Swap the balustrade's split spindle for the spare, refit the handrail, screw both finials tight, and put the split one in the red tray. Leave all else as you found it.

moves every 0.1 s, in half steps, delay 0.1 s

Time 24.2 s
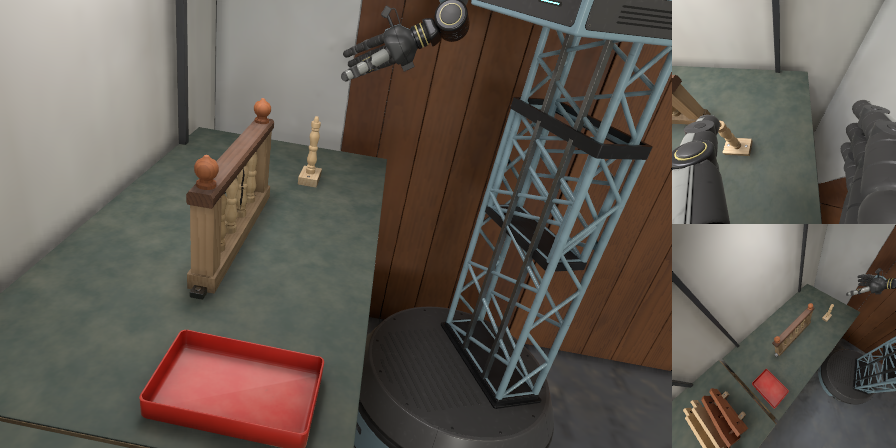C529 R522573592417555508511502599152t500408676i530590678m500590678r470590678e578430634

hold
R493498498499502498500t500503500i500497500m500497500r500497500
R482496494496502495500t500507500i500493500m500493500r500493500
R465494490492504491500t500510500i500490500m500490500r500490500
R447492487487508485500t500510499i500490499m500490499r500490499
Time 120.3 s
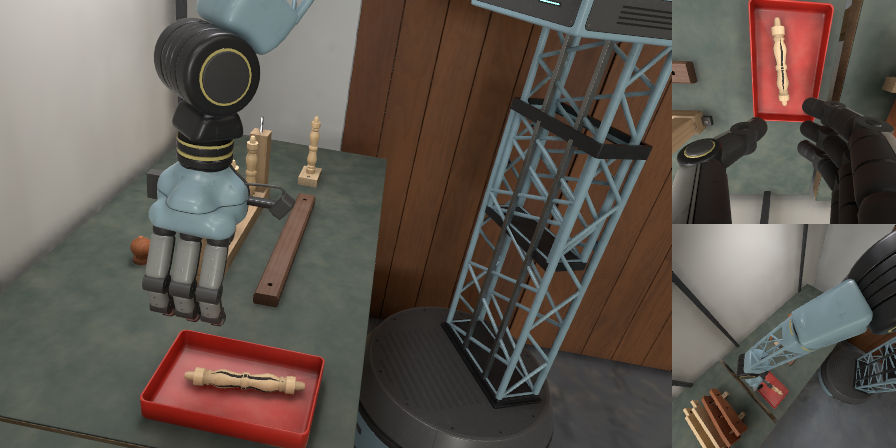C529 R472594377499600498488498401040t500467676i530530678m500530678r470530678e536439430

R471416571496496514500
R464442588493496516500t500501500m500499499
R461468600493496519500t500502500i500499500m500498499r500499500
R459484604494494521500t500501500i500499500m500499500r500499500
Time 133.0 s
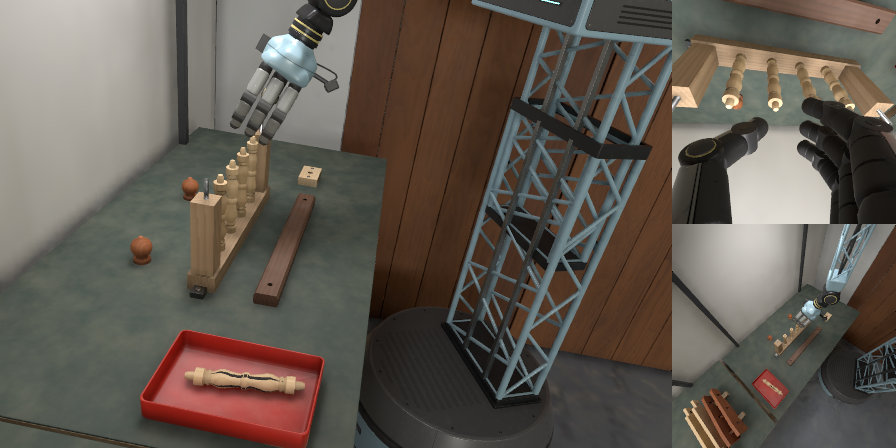C529 R475582484462592489487483402040t500467676i530530678m500530678r470530678e513403496

R536500481480578470500t500498500i500502500m500502500r500502500
R539500478483578473500t500496500i500504500m500504500r500504500
R537500482485578473500t500498500i500501500m500502500r500502500
R536500481490578472500t500496500i500504500m500504500r500505500
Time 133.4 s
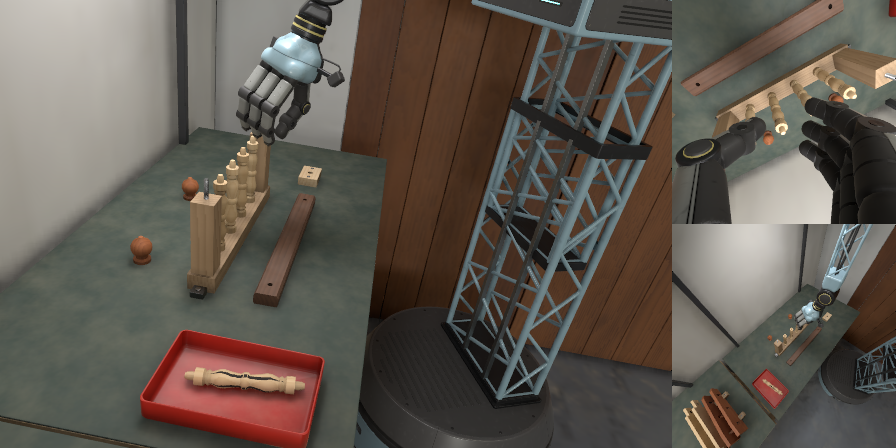C529 R482582480475597493437478425045t500465676i530533678m500533678r470533678e515401496

R535502479492580475500t500498500i500501500m500501500r500502500
R536512478496580477500t500495500i500504500m500504500r500504500
R536530483501574479500t500498500i500501500m500502500r500501500
R525562487502560483500t500496500i500504500m500504500r500504500
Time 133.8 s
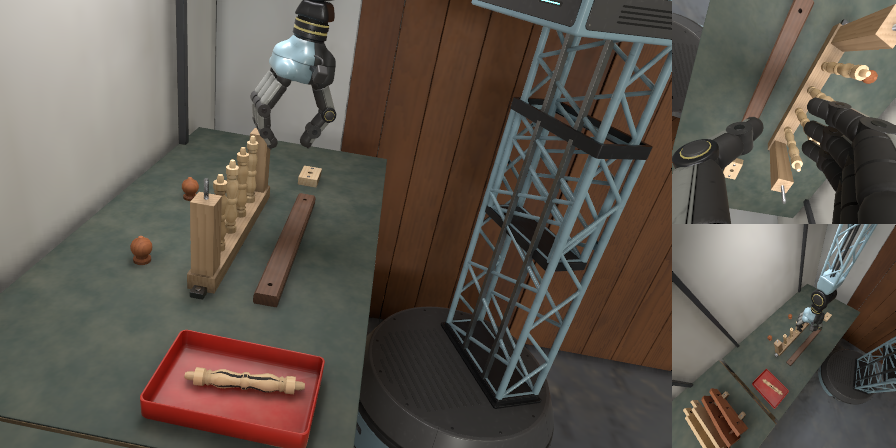C529 R491583476491600497403490477051t500462676i530536678m500536678r470536678e519401485

R518594490503544487500r500503500
R510612497502524493500
R506616501
R501604502
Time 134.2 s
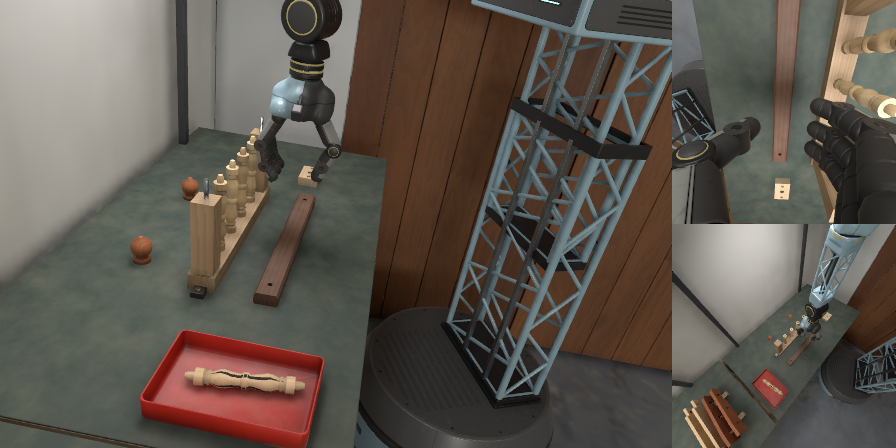C529 R495601474501600500401501512057t500459676i530539678m500539678r470540678e512418474

R500584500
R500560500
R501538502
R500518500498500501500
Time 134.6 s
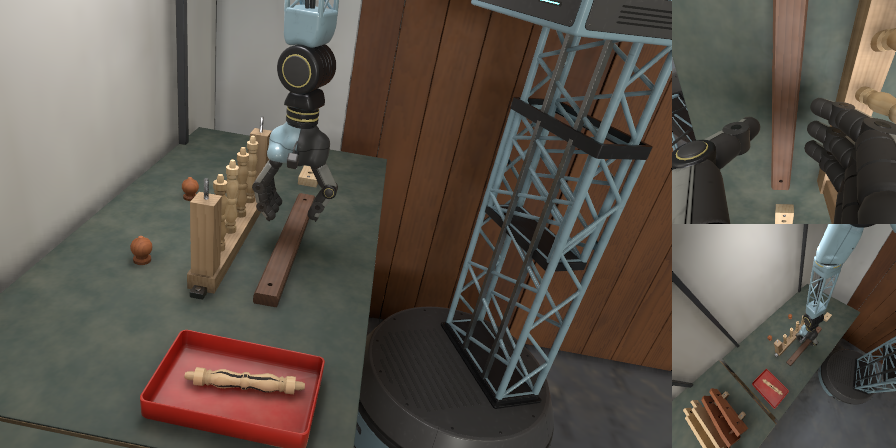C529 R496620474501600501401501512058t500458676i530540678m500540678r470540678e502436477

hold
hold
hold
hold
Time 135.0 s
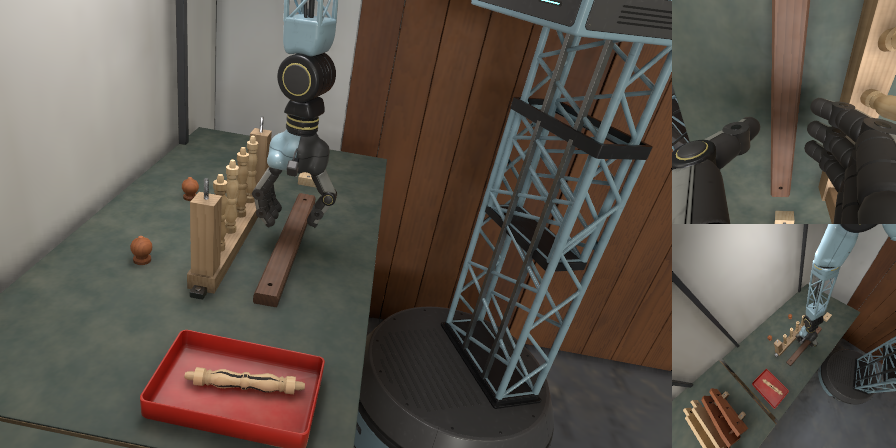C529 R496623474500600500401500512058t500458676i530540678m500540678r470540678e500439479

R500512500
R500528500r500499500
R500544500t500501500i500499500m500499500e482546515
R500554500e478554521
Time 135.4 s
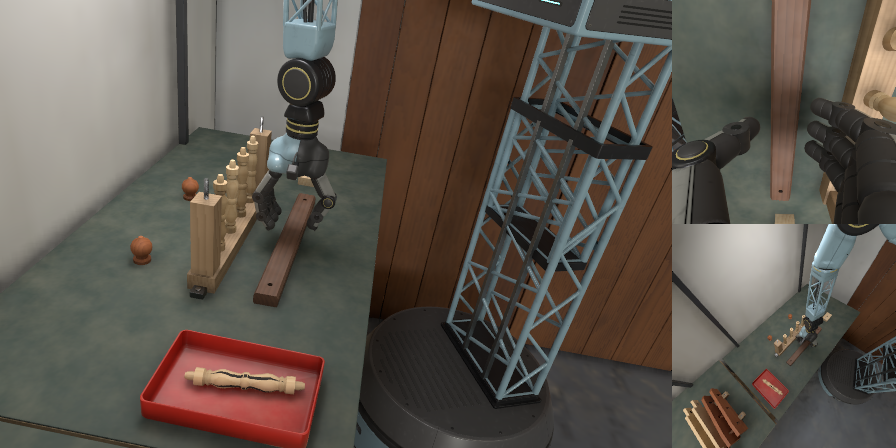C529 R496627474500600500401500512058t500458676i530540678m500540678r470540678e498444480

R500548500t500503500m500498500r500498500e483548514
R500534500t500501500m500499500r500499500e489534509
R500516500e494518508
Re496504508
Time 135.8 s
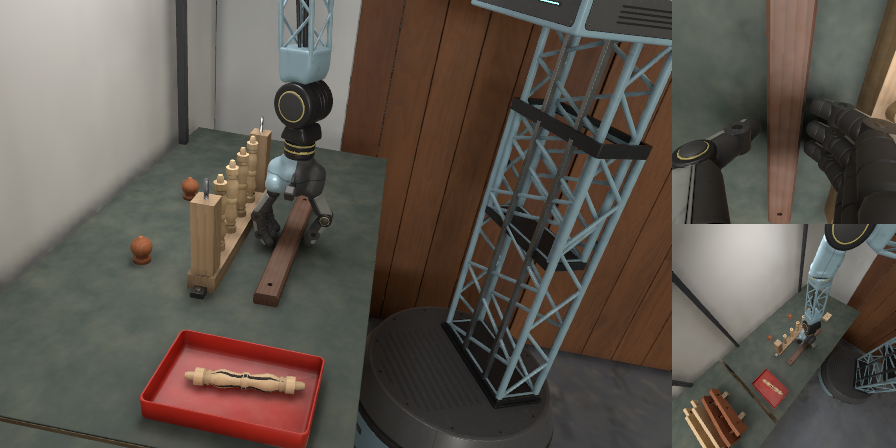C529 R496636474500600500401500512055t500460676i530539678m500538678r470538678e496452482

hold
Rt500502500i500498500m500498500r500498500
Rt500505500i500495500m500495500r500494500
Rt500508500i500492500m500491500r500491500
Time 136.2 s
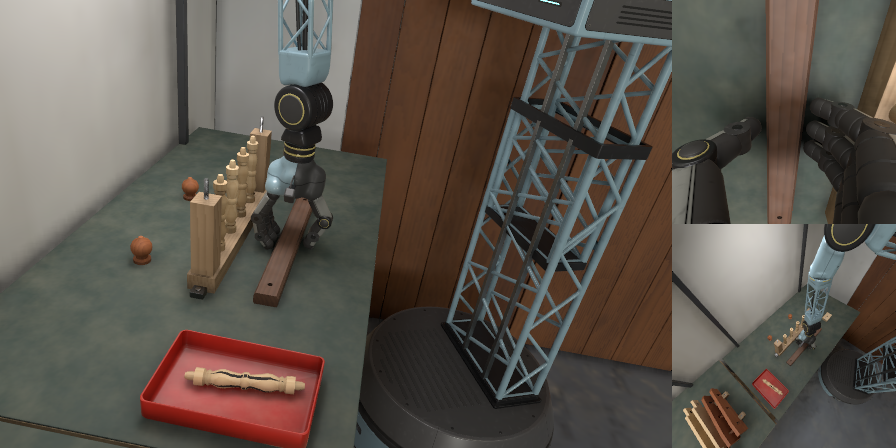C529 R495636474500600500401500512054t500460676i530538678m500537678r470537678e496452483

Rt500510500i500490500m500495500r500495500
Rt500505500i500495500m500495500r500495500
Rt500499500i500499500m500500499r500500499
Rt500511497i500495498m500493498r500493498
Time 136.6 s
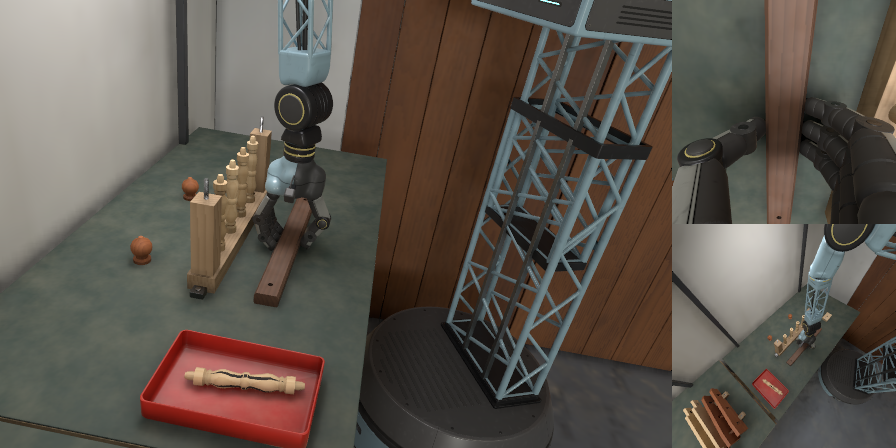C529 R495636474500600500401500512042t500466676i530531678m500531678r470531678e496452483

Rt500523492i500489497m500488497r500488497
Rt500532487i500484495m500483495r500483495
Rm500484496
Rt500530488i500483495m500483495r500483495
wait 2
R500484500
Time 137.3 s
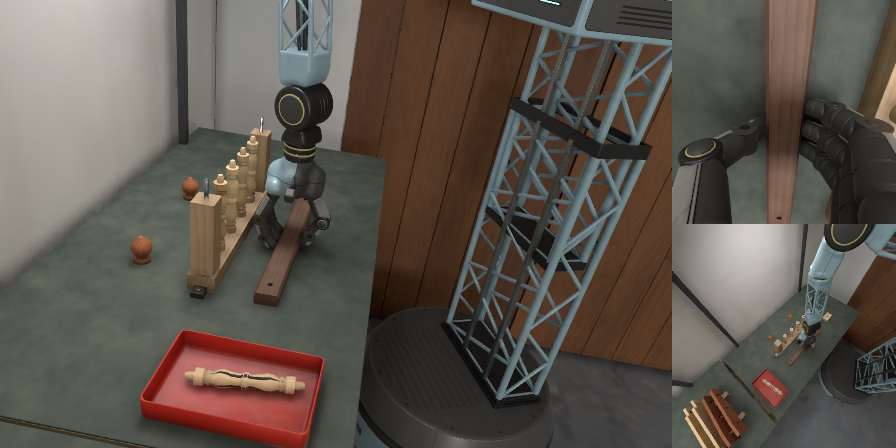C529 R495636474500600500401500512038t500469675i530530678m500530678r470530678e495452483

R500466500
R500440500
R500418500
R500394500
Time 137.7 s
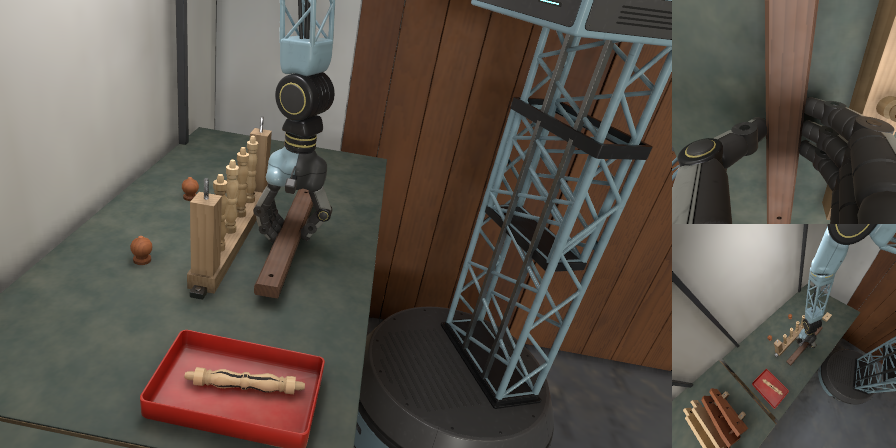C529 R495627473500600500401500512038t500469675i530530678m500530678r470530678e499440481

R500380500
R500372500
R497370500
R484372503
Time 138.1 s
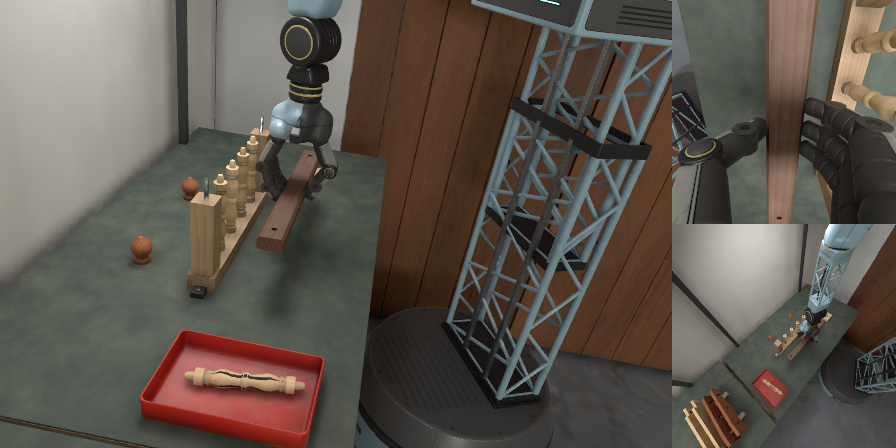C529 R495601474500600499401500512038t500469675i530530678m500530678r470530678e514414474

R465384505
R430420509
R397458513
R392486514
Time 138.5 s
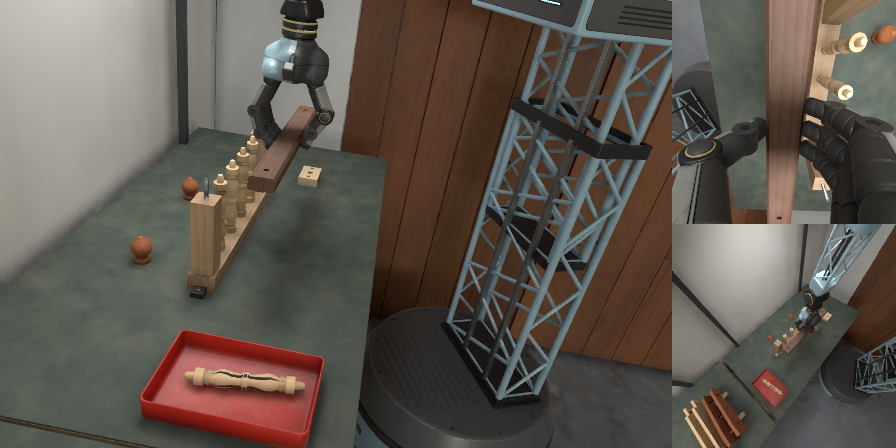C529 R488581475500600499401500513038t500469675i530530678m500530678r470530678e525403468

R409500513501500502500
R442510509
R468512506
R486510502
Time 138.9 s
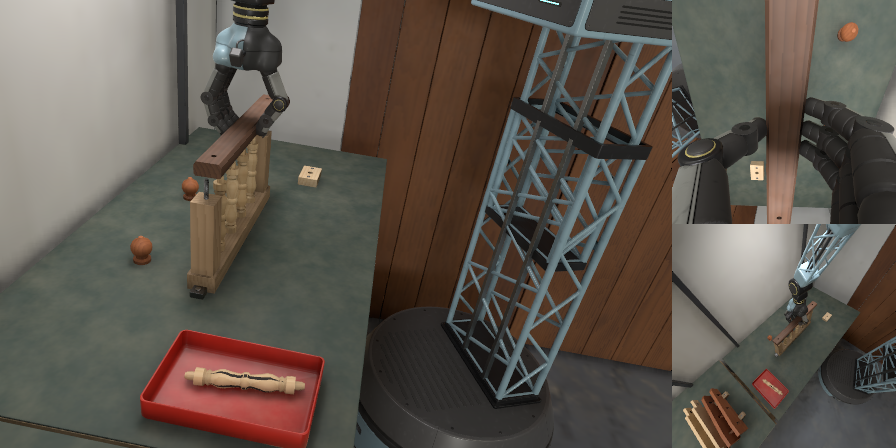C529 R469580477500600500401500513038t500469675i530530678m500530678r470530678e522409466

R496502501
hold
hold
R500508503
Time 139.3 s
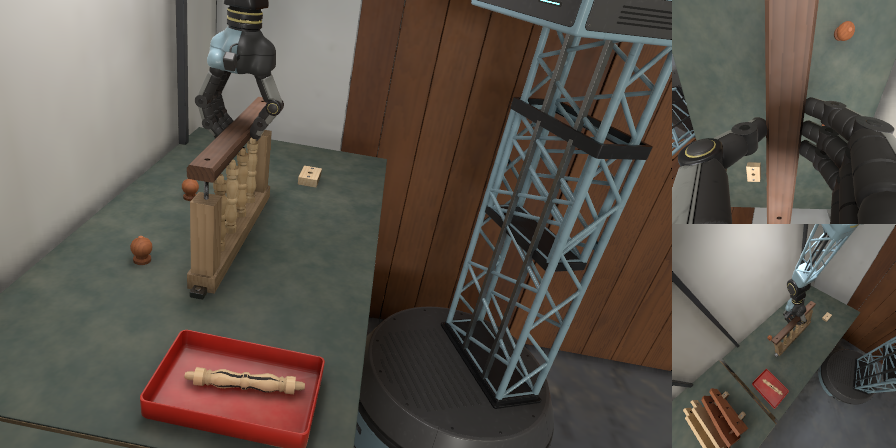C529 R467582477500600500401500513038t500469675i530530678m500530678r470530678e521411466

R498518504
R500522503
R500518500
R503510500
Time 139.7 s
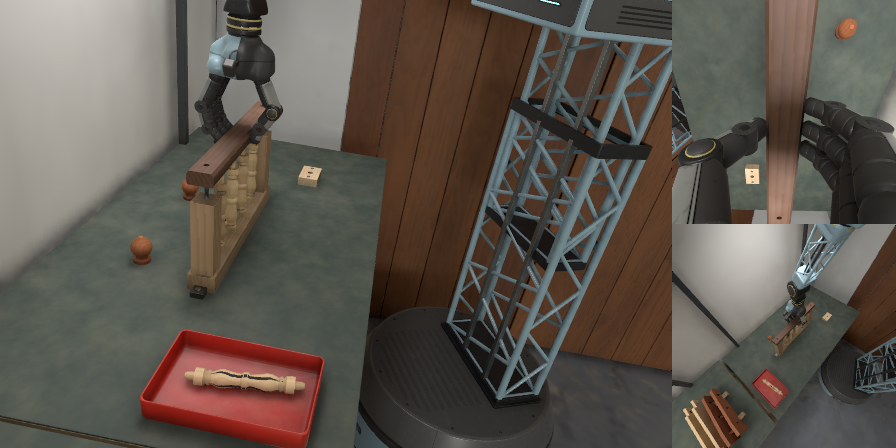C529 R466585478500600500401500513038t500469675i530530678m500530678r470530678e519413467

hold
hold
R500498500
R500500500
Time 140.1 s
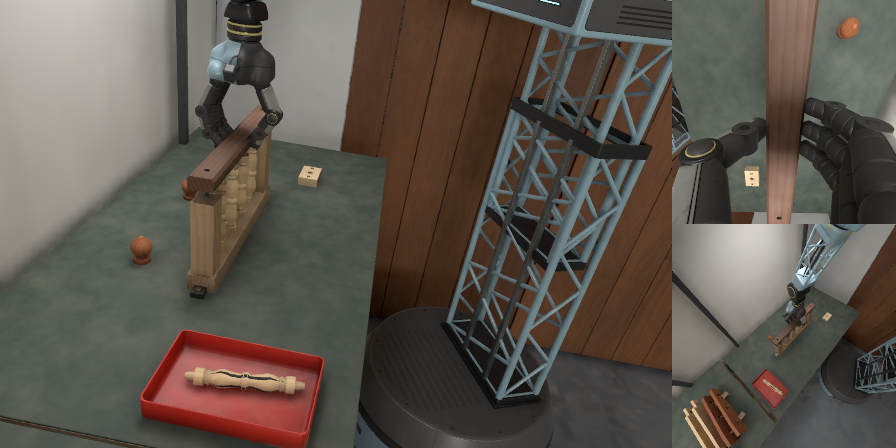C529 R467587478500600500401500513038t500469675i530530678m500530678r470530678e518414467

R500506500
R500514500
R500520503
R500522503
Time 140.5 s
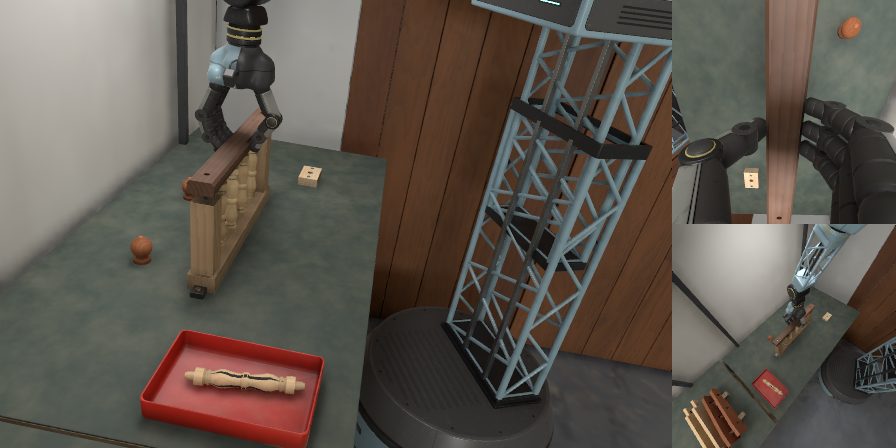C529 R467589478500600500401500513038t500469675i530530678m500530678r470530678e517416467

R500520500
R500518500
R500510500
hold
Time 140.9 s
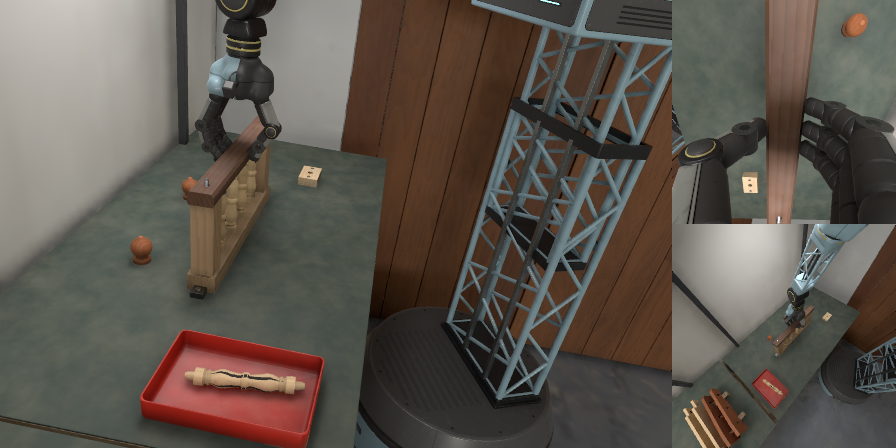C529 R467593478500600500401500513037t500469675i530530677m500530677r470530678e514420467

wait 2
R500502500t500515495i500491498m500492498r500491498
Rt500501500i500499500m500499500r500499500
Rt500499500i500501500m500501500r500501500
hold
Rt500500499i500501500m500501500r500501500
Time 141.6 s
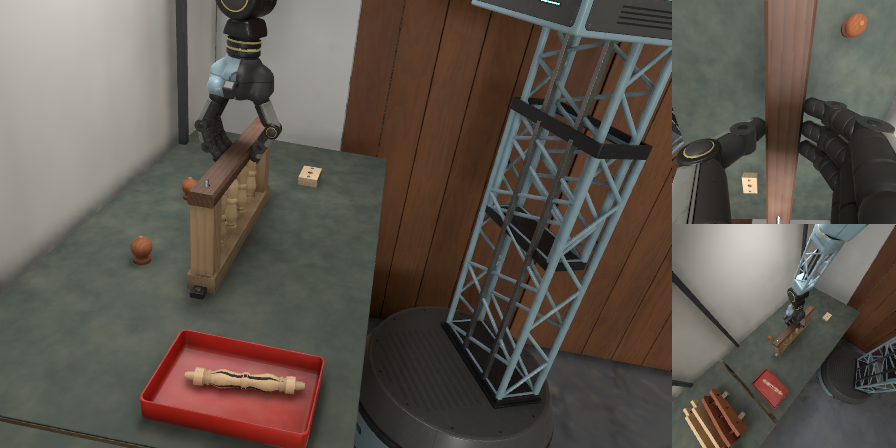C529 R467593478499600500401499513041t500467675i530531678m500531678r470531678e514420468

Ri500501500m500501500r500501500
Rt500496500i500505500m500505500r500505500
Rt500492501i500507500m500507500r500507500
Rt500492501
Rt500495501
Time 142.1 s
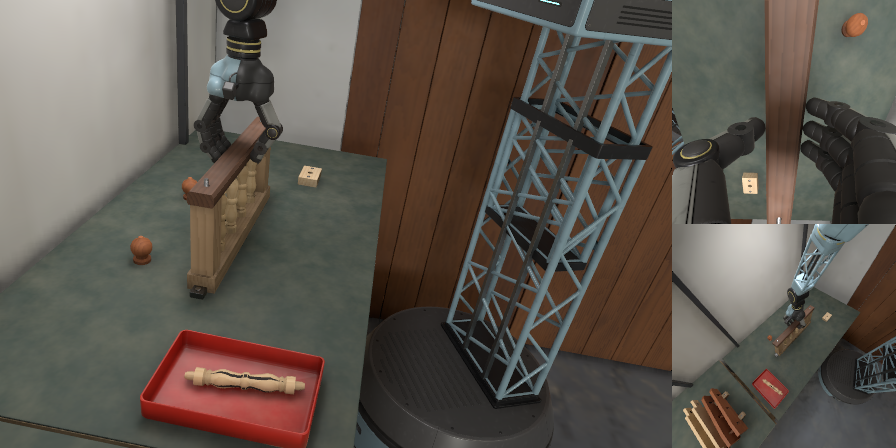C529 R467594478500600500401500513052t500462675i530537678m500537678r470537678e514420468

Rt500498500
hold
R500492500
R500478500
R500458503500498500500e522470492
